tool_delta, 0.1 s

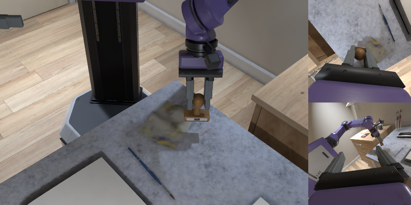R -293 378 687, 99 7 12, 10 24 -97, 94. L 109 561 565, 2 94 -34, -100 4 5, 29. Camera 671, 1 70 71, 100 -1 0

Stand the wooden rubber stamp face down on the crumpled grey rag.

R500500500 L476552511497500506471
